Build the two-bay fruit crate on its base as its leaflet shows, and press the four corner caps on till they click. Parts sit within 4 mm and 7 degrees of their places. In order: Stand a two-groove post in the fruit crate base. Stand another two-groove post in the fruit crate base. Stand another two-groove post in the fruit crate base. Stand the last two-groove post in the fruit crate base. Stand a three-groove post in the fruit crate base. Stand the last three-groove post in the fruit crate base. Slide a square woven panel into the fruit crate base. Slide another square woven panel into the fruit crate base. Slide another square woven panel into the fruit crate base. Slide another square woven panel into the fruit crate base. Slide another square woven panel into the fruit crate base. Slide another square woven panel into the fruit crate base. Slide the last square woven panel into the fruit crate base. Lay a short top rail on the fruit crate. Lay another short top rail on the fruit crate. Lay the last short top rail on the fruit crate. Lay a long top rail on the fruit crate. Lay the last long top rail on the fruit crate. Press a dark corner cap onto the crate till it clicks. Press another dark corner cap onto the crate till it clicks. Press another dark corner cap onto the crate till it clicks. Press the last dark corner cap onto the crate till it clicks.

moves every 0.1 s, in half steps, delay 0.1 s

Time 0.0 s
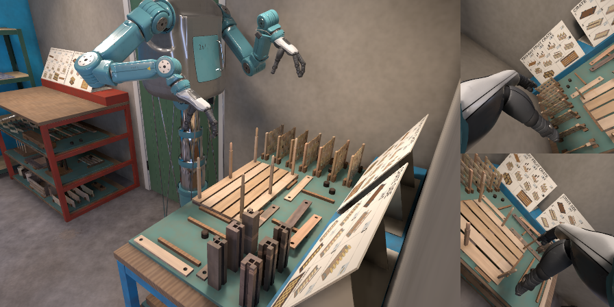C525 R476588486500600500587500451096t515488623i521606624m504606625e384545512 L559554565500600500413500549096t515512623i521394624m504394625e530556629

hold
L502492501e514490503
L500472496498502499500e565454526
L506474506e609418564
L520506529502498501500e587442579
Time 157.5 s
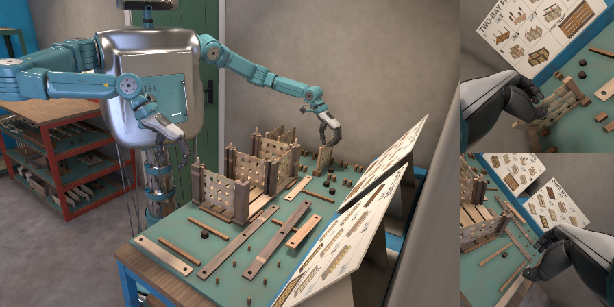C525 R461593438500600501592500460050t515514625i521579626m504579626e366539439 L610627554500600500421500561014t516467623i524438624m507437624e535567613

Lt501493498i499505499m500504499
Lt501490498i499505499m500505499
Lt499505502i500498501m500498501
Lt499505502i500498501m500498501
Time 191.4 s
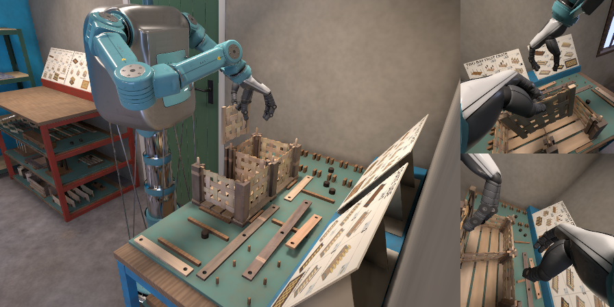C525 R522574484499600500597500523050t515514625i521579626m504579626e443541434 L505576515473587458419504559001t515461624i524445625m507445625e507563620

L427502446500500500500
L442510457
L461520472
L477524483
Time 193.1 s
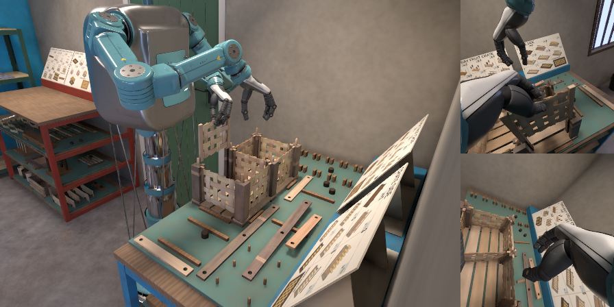C525 R522574484500600500597500523050t515514625i521579626m504579626e443541434 L488587504475587457421507561001t516461624i524444626m507445626e499572607

L500500500
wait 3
L500500500
L500504500
L500506500
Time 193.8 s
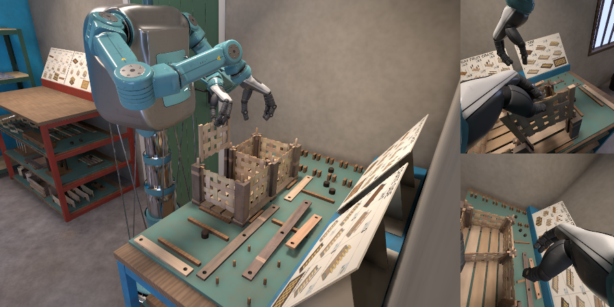C525 R522574484500600500597500523050t515514625i521579626m504579626e443541434 L488588504475587457421507561001t516461624i524444626m507445626e499572607

L500508500
L500510500
L500512500
L500514500
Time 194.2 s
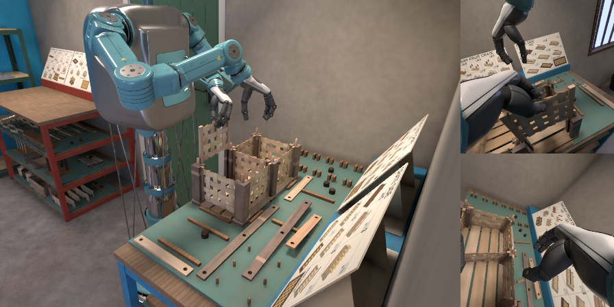C525 R522574484500600500597500523050t515514625i521579626m504579626e443541434 L488589504475587457421507561001t516461624i524444626m507445626e499573608

hold
hold
hold
L500516500
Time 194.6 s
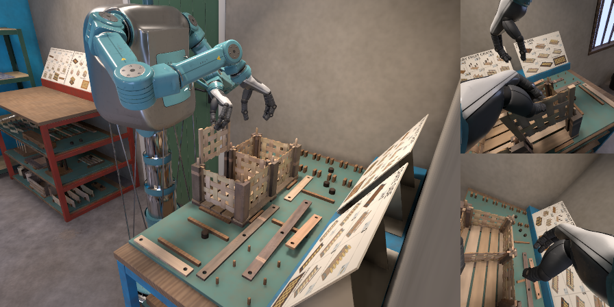C525 R522574484500600500597500523050t515514625i521579626m504579626e443541434 L488591504475587457421507561001t516461624i524444626m507445626e498573608

L500536500
L499560502
L499576502
L499584502e475516516
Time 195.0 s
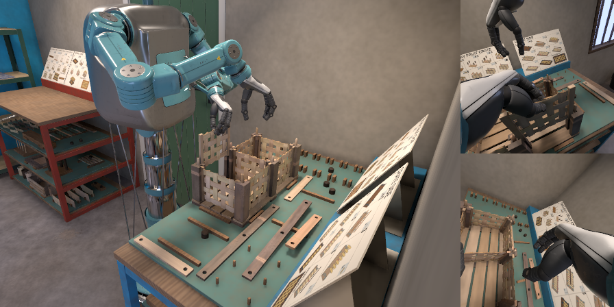C525 R522574484500600500597500523050t515514625i521579626m504579626e443541434 L488598504475587457421507561001t516461624i524444626m507445626e496575610

L500584500e477514513
L500578500e477514508
L500568500500498500500e479514505
L500550500e484510500
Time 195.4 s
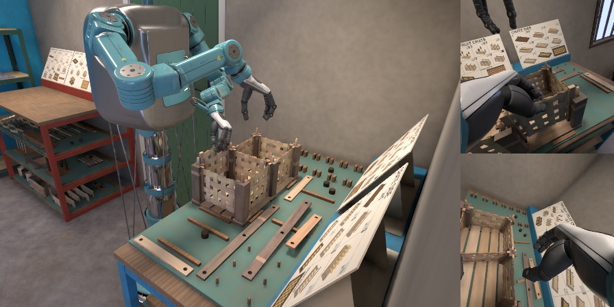C525 R522574484500600500597500523050t515514625i521579626m504579626e443541434 L488615504474587457421507561001t516461624i524444626m507445626e491578613

L499534502e488506500
L500520500
L500514500
hold
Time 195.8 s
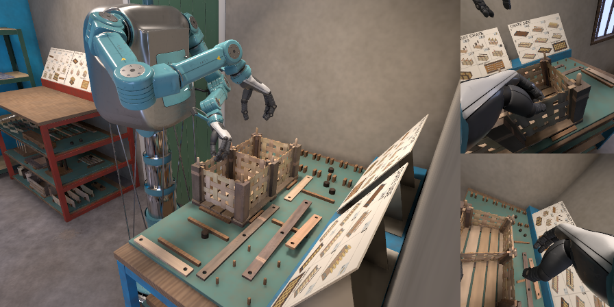C525 R522574484500600500597500523050t515514625i521579626m504579626e443541434 L488623504475587457421507560001t516461624i524445626m507445626e488580613

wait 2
Lt500493498i499503499m499504498
Lt499500500i500501500m500501500
Lt500501500i500499500m500499500
Lt500501500i500498500m500498500
Lt500502500i500497500m500498500
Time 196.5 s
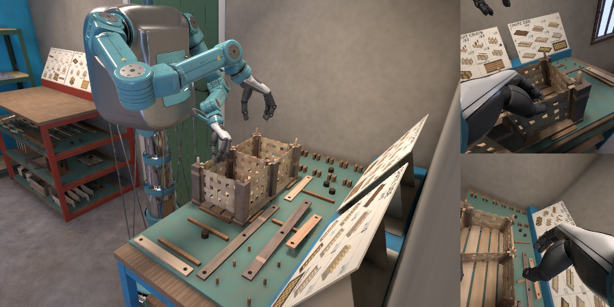C525 R522574484500600500597500523050t515514625i521579626m504579626e443541434 L488624504475587457421507560003t515462625i524444626m507444626e488580613

Lt500502500i500497500m500497500
Lt500505500i500495500m500495500
hold
hold
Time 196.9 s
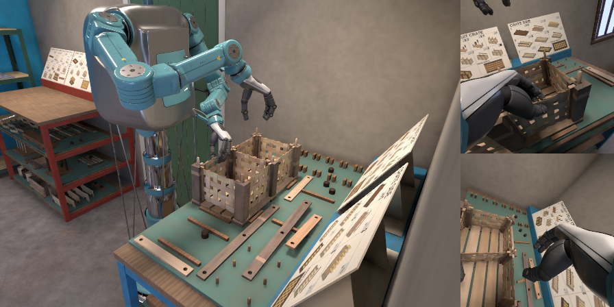C525 R522574484500600500597500523050t515514625i521579626m504579626e443541434 L488624504475587457421507560012t515466625i524439626m507440626e488580613

Li500500499
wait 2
L500490500t500505499i500496500m500496499
L500472500t500506499i500494500m500495499
L504448505501500498500t500505500
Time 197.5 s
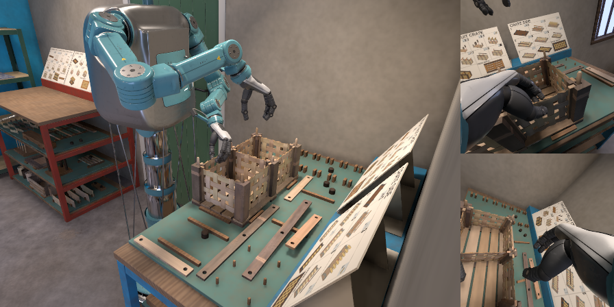C525 R522574484500600500597500523050t515514625i521579626m504579626e443541434 L488623504475587457421507560016t515469624i524437625m507437626e488580613

L512428511504498497500
L524416522509494496500e540474501
L535414535517490493500
L546416545523488492500
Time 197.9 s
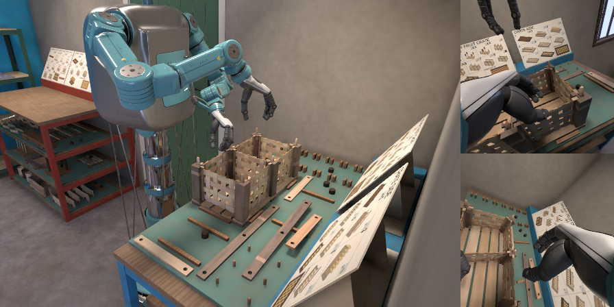C525 R522574484500600500597500523050t515514625i521579626m504579626e443541434 L491610506477588459419507559026t515474624i524432625m507433625e493577613

L550418550524488493500
L553420554525486491500
L554422555525486491500
L554422555525486491500e550450488
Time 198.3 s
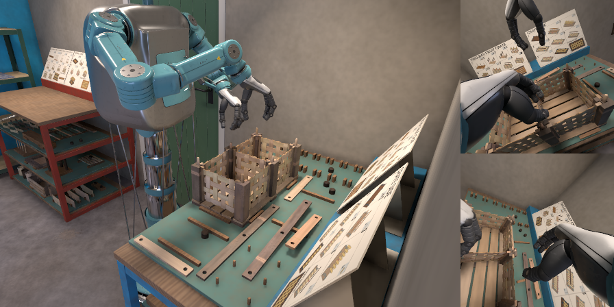C525 R522574484500600500597500523050t515514625i521579626m504579626e443541434 L501593517486595472415503552026t515474624i524432625m507433625e502570613

L555422553525486491500e551444487
L554424552525486491500
L552428551525488491500
L546436545522490494500e545432497
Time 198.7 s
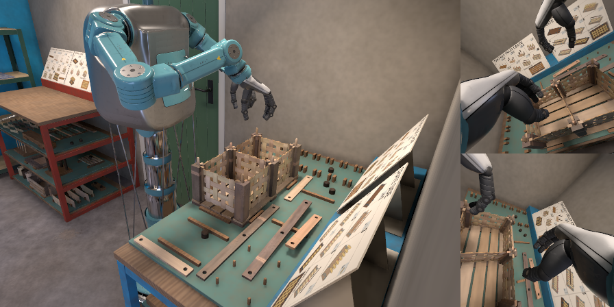C525 R522574484500600500597500523050t515514625i521579626m504579626e443541434 L511579527494599485410501544026t515474624i524432625m507433625e511559610

L541444538516492495500e545420509
L534456530511494497500e536424517
L523468524506496497500e524438522
L515478515e514458517
